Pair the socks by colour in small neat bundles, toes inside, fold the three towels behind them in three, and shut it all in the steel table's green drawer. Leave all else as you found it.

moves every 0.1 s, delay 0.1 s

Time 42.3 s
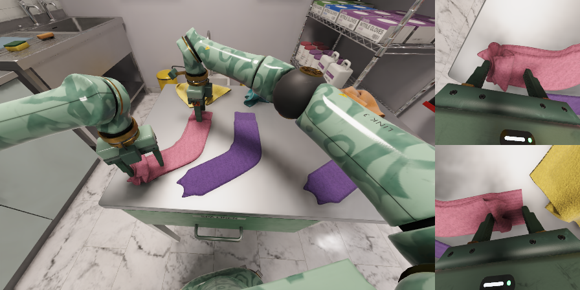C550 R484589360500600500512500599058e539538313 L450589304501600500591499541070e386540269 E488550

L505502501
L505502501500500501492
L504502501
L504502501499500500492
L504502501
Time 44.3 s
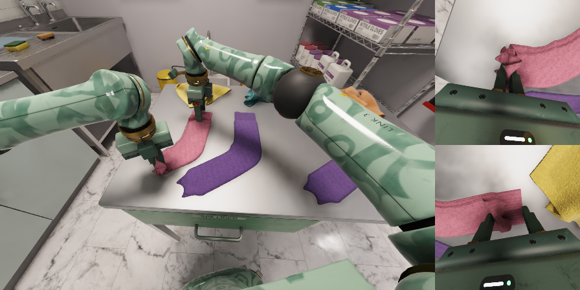C550 R484589360500600500512500599058e539538313 L458589307500600500591500541008e393540275 E488550

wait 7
R500492499 L501497500500498500500
R501484499 L502490502500497500500
R502477498 L504483504500496501500
R503475497 L505480505500494501500
R504478496 L505481506500493500500
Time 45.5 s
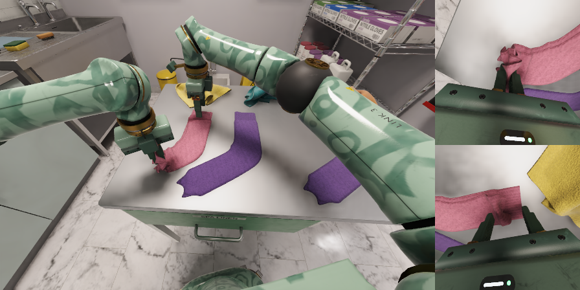C550 R485582360500600500512500599058e539535313 L459585308500600500589500545008e395537276 E488550

R506485496 L505483507500492500500
R512490495 L507486509500490500500
R519491495 L508487511500488500500
R525492494 L509488512500488500500
R528494493 L510490512501488500500
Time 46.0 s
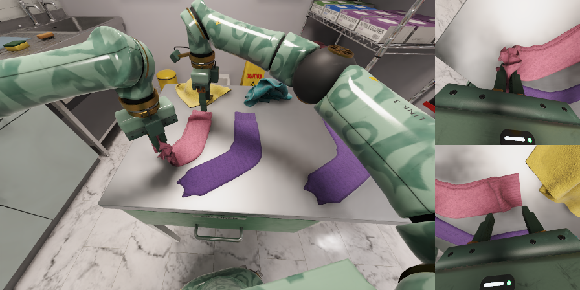C550 R491575358500600500512500599058e547530314 L462577313500600499580500560008e399529278 E488550

R529496493e533504503 L510493512501488500500
R528498494 L509495513502487499500
R526499494 L509497513504487497500
R526499494 L509498513507487495500
R526499494 L510498513508487494500
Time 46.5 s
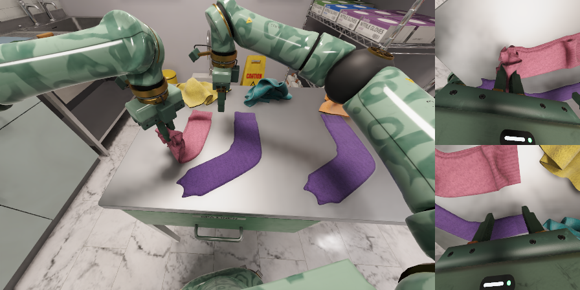C550 R505573354500600500512500599058e563531315 L467574320503600504565496576007e404525281 E488550

R525500494 L510498513508487494500
R522500494 L510498513509488494500
R519500495 L510499513509488495500
R516499496 L509501512510488495500
R515500496 L509503512511489495500
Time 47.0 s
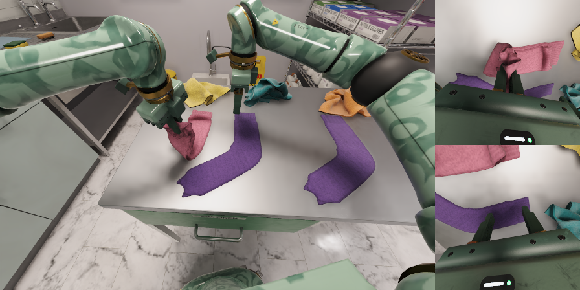C550 R517573352500600500512500599058e576532314 L473574327510597520545478586007e404527281 E488550

R513500496 L509505512511489496500
R511500497 L509506512511489496500
R510500498 L509507511512489496500
R509501498 L509508511512489496500
R507501498500499500500 L509510512512490497500
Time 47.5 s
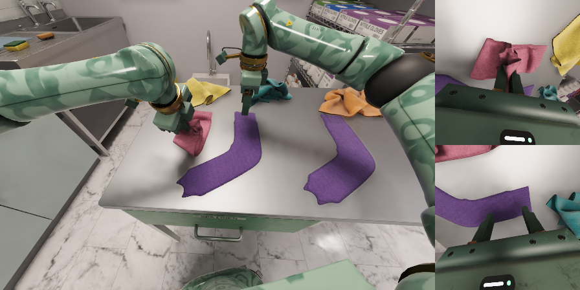C550 R523574351500600500512500599058e582532312 L477577334511590541525457587007e405531282 E488550

R506501499500498500500 L508512511513491497500
R505501499500498500500 L507513510512491498500
R504500499 L507513508511492498500
R503500499500499500500 L506511507509494498500
R502500500 L504508505507495499500
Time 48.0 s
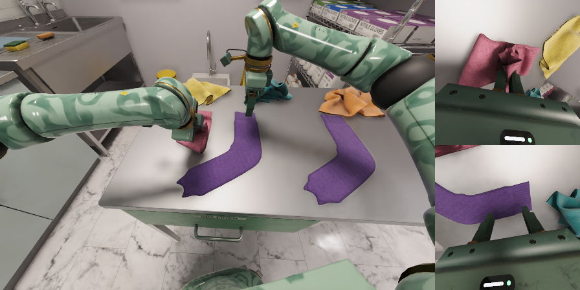C550 R526574350500600500510500600058e585532311 L481584339507580560510439579007e408537284 E488550

R500500499500499500500 L502504502
L501501501502499500500
hold
R500499500
hold
hold
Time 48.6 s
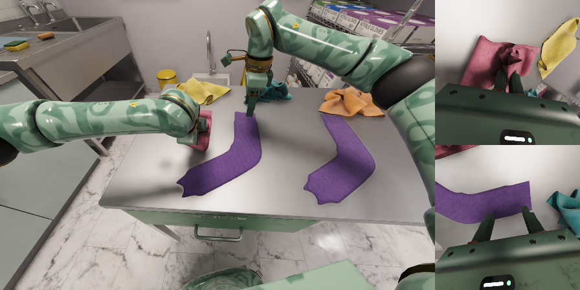C550 R526575350500600500508500600058e586532311 L482585340506576564507436576007e410539285 E488550

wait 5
L500500499
hold
hold
L500500500
hold
hold
hold
hold
L500499500500500500505
L500498500500500500510
L500498499
L500499499500500500509
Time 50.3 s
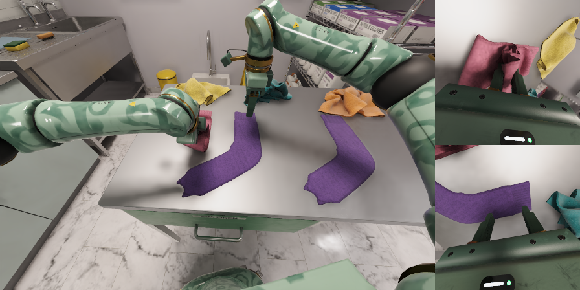C550 R526575350500600500508500600058e586532311 L482585341506577564507436576017e410539285 E488550

L500498499
L500499499
hold
hold
L500493495
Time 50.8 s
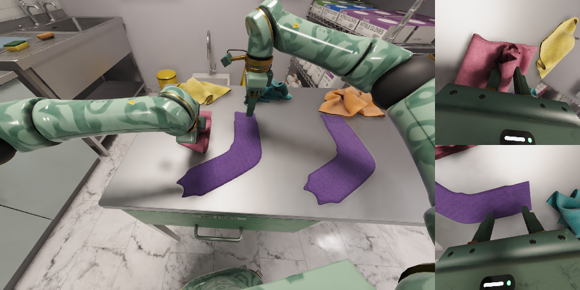C550 R526575350500600500508500600058e586532311 L482584340506576564507436576025e410538285 E488550

L499487490500500500503
L499480486
L499477482499500500503
L499478480497501500500
L497481478495502501504
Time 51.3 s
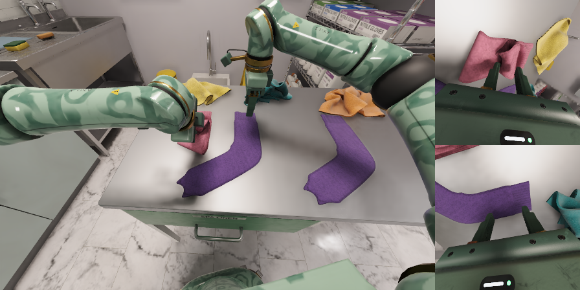C550 R526575350500600500508500600058e586532311 L482576334506577564507436577032e408533284 E488550

L494483477491503501500
L491485476488504502503
L488487476488504502500
L487490478489504501500
L487492482490504501500
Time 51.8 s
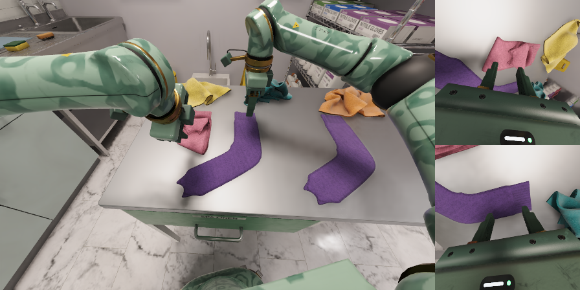C550 R526575350500600500508500600058e586532311 L477568322507587550514450585039e403524280 E488550

L490495486492503501500
L495497492
hold
hold
hold
R490500502
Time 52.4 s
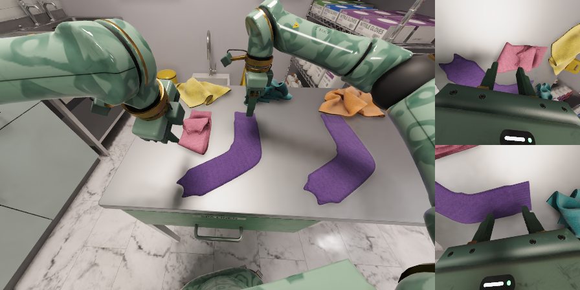C550 R526575350500600500508500600058e586532311 L474566317508591541517458589039e400521277 E488550

R478500506501500500497
R467500509
R461499510
R458499510
R458499510e455501504
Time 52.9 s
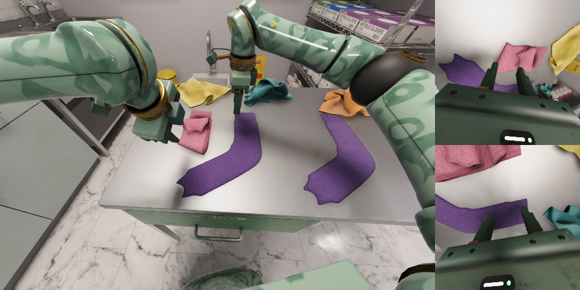C550 R514575354500600500508500600055e573532314 L474566317508591541517458589039e400521277 E488550

R458502510
R459505509500500500497
R462508508
R466510507
R474511505 L500499499
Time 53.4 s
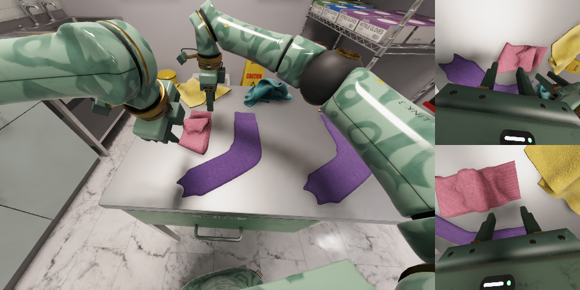C550 R493577359501600499508501600052e549532315 L474567317508591541517458589039e400521277 E488550

R481509504
R489505502
hold
hold
hold
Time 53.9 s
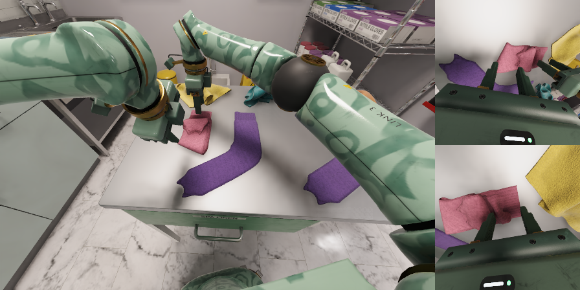C550 R484581361501600500508500600052e537533312 L474567317508591541517458589039e400521277 E488550

hold
R500501499 L493500495498503501503
R500503499500499501500 L485501491495505501506
R499505499499499501500 L477502487493508502500
R499506499498499500500 L472502484492510503500
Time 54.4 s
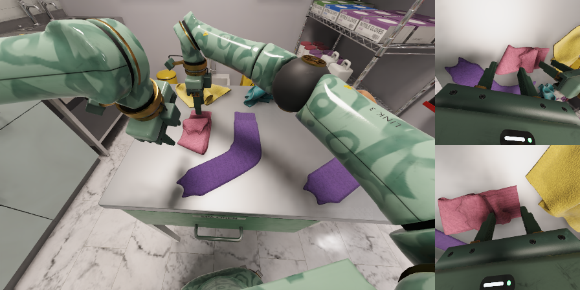C550 R484582361500600500508500600052e537534312 L471567316509592538520461590045e397522275 E488550

R500506498498500500500 L470502483491511503500
R500506498498500500500 L470501483491510503504
R500506499 L473501484492509503500
R499506498499499500497 L475501485493509503500
R500504499499499500497 L480501488493507502500
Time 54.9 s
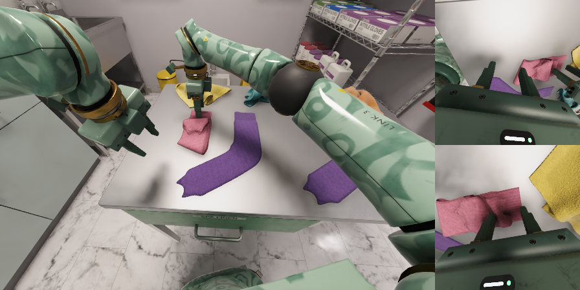C550 R484585361500600497507503600052e535535312 L456568308509597523538475589049e385524266 E488550

R501502499 L485501491495505502500
R501501499 L492500495
hold
hold
R500499500
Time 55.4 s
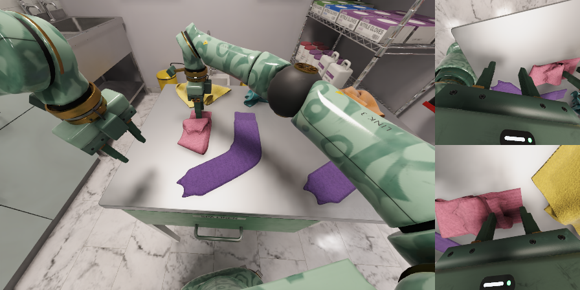C550 R484587360500600496506504600049e535536312 L449569304508598515546483587049e382525262 E488550

hold
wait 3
R500500499
R500502499
R500503499
R500503499
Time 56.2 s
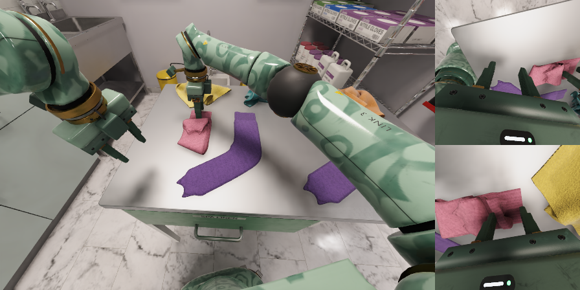C550 R484587360500600496506504600049e535536312 L449569304508598515546483587049e382525262 E488550

R500503499
R501503500
R501502500
R500502499
R500503499
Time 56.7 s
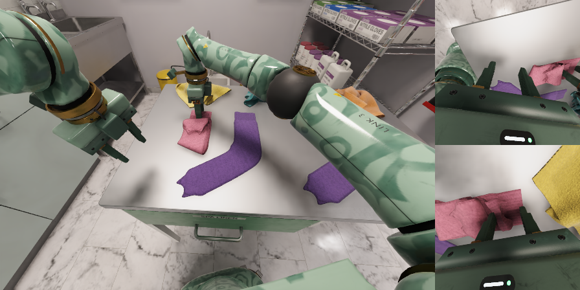C550 R484589360500600496506504600049e535537312 L449569304508598515546483587049e382525262 E488550

hold
hold
R500500500
R500501500
R500502499
hold
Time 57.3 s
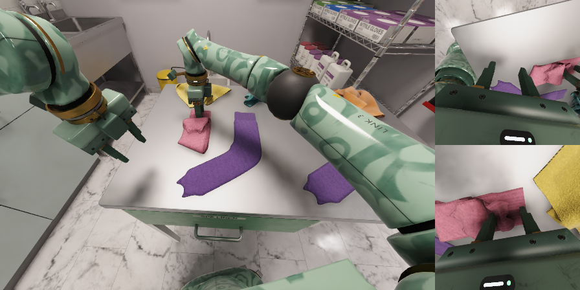C550 R484590360500600495506505600049e535538312 L449569304508598515546483587049e382525262 E488550

R500502500
hold
hold
L500500500
R500501500500500500495
R500502499
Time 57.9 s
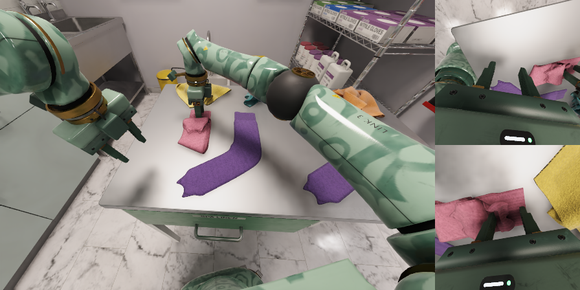C550 R484590360500600495506505600049e535538312 L449569304508598515546483587049e382525262 E488550

R500502498500500500490
R500502497
R500502497501500500494
hold
R500502498500500500493
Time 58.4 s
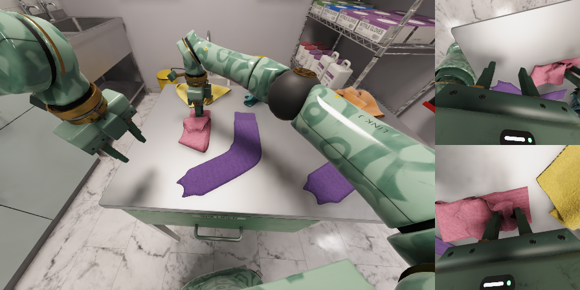C550 R483590359499600495506505600032e537538312 L449569304508598515546483587049e382525262 E488550

R500502497
R500502497500500500493
R500502496
R500502497500500500494
R500502497
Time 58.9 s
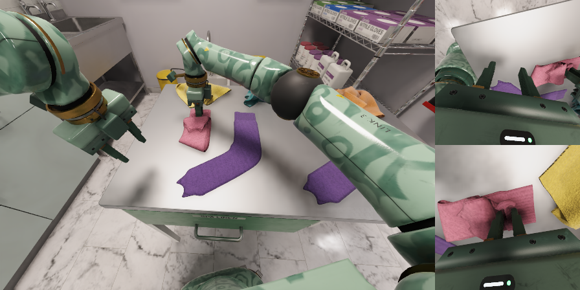C550 R483590358499600495506505600018e538538313 L449569304508598515546483587049e382525262 E488550

R500503497500500500496
R500503496
R500502497
R500502497
R500502496
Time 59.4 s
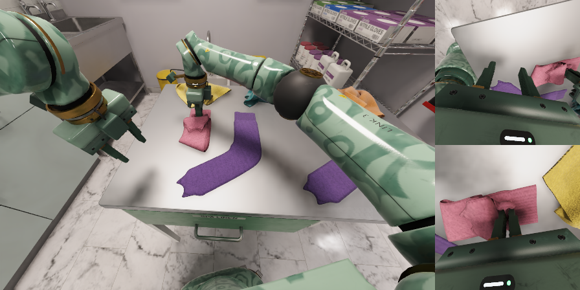C550 R483590357499600495506505600008e539539313 L449569304508598515546483587049e382525262 E488550

R500503497
hold
hold
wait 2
R500497499501500500500
R500493498502500500500
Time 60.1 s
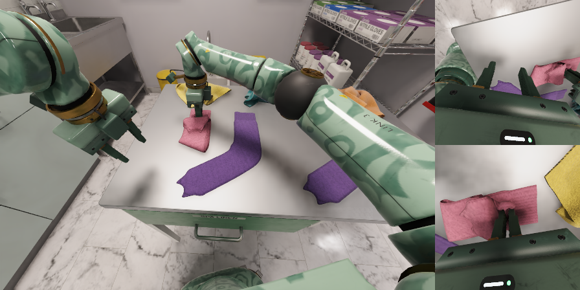C550 R483590356499600495506505600008e540539313 L449569304508598515546483587049e382525262 E488550

R500488498502500499495
R500484497503500499500
R500482496504500500500
R500484495504500500500
R500484493504499500500
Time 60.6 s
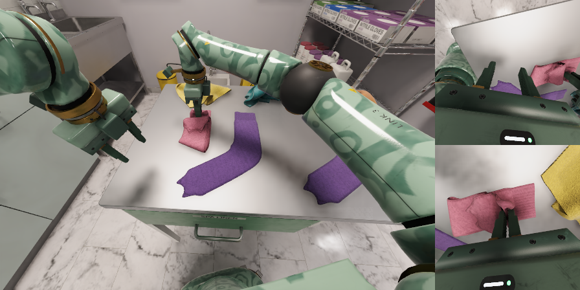C550 R483584355500600500506500600007e543535314 L449569304508598515546483587049e382525262 E488550

R500484491505499499500
R500485489506499499500
R500487488506499500500
R499490487506499500500
R499491487506500500500
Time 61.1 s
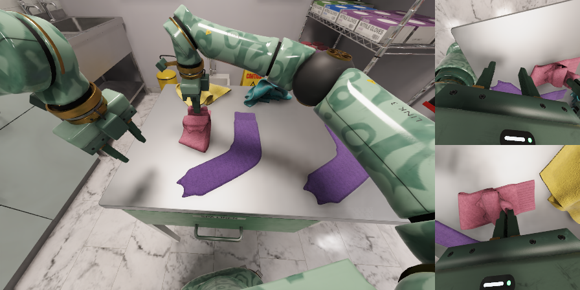C550 R483576350501600510504490599004e548531315 L449569304508598515546483587049e382525262 E488550

R499492485506500500500
R499493484506499500500
R499495484507499500500
R499497484507499499500
R499500484507499499500
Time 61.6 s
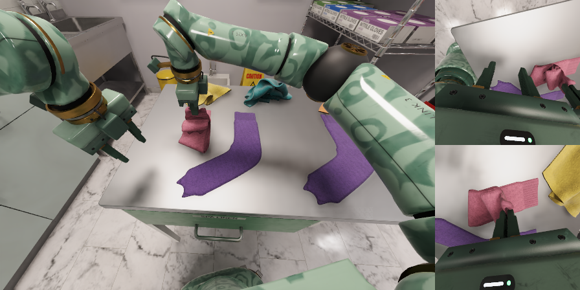C550 R482573343500598521504479598004e552530315 L449569304508598515546483587049e382525262 E488550

R499502484507499500500
R499504484507499500500
R499505485507499500500e502496500
R498506485507499500500e501492499
R499506486507499500500e500491499
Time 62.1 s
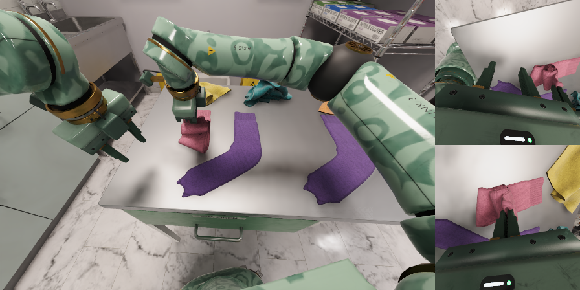C550 R482574335501594534502466594004e554529315 L449569304508598515546483587049e382525262 E488550

R499508487507499500500e498495499
R499510488507499500500e497497499
R499510490506499500500e497496499
R500510491505499500500e496496499
R500509493504499500500e496496499
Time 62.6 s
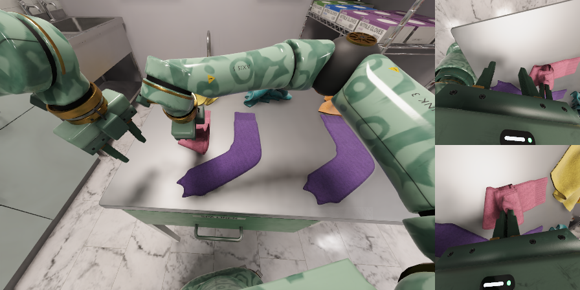C550 R481579329500589546500454589004e553526315 L449569304508598515546483587049e382525262 E488550

R500506495503500500500e497497499
R500503497502500500500
hold
hold
hold
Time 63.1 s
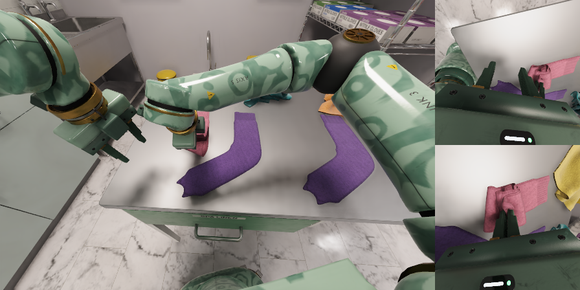C550 R481582327500587550500450587004e552525314 L449569304508598516546482587049e382525262 E488550

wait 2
R500501498501500500500
R500502497502500500500e497495499
R500503495503500500500e495492498
R499503495503500500500e495492498
hold
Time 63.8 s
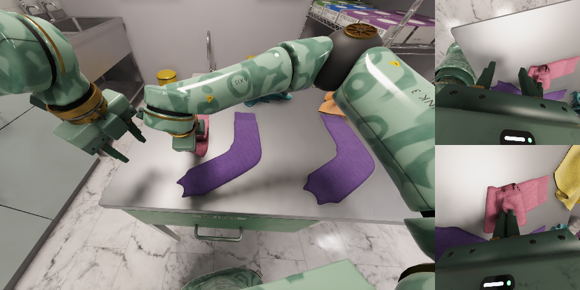C550 R481583326500586552500448586004e551523314 L449569304508598515546483587049e382525262 E488550

hold
hold
hold
hold
R501500499500500500510
R501499499500500500505
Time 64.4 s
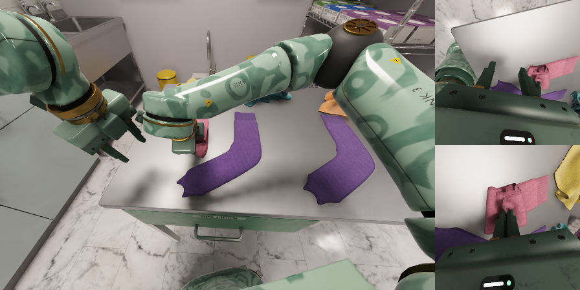C550 R481583325500585553500447585004e550522314 L449569304508598515546483587049e382525262 E488550

hold
hold
R500499500500500500509
hold
hold
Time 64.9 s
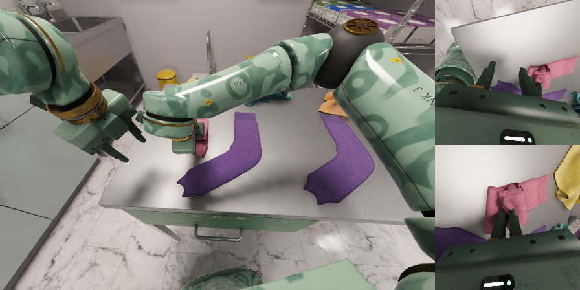C550 R481583325500585553500447585017e550522313 L449569304508598515546483587049e382525262 E488550

hold
hold
hold
hold
R500499499
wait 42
R500499500500500500508
hold
hold
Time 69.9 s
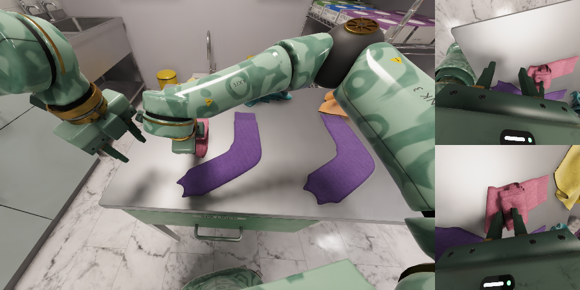C550 R481583325500585553500447585025e550522313 L449569304508598515546483587049e382525262 E488550

hold
R500489492
R500479485500500500504
R499473483
R497471486500498502503 L499504500498500501500
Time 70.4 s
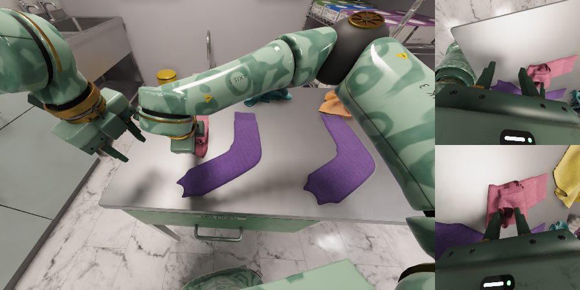C550 R482580323502585552500448585029e549520313 L450568304509598517546481587049e381524262 E488550

R496474496497498503500
R495478509494498505503
R494481525491499507500
R494482536488501508503
R494484543485504508500
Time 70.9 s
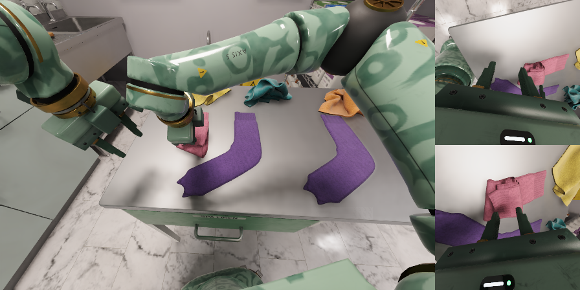C550 R483575325506589545496455589035e550516312 L448565305513597519543477587049e380525260 E488550

R500497543485503505500
R502501541486503503500
R501502538487502502500
R501506537487502501500 L500499499
R501510537487502501500
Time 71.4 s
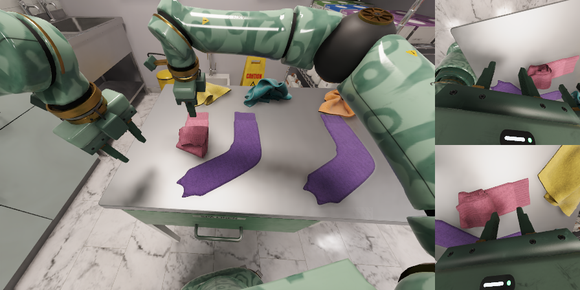C550 R481571347501598522503478598038e550520313 L449569304508599515546483587049e382525262 E488550

R501514531487502501500
R501517523488501500500
R501520515493501500500
R501523509
R501523505
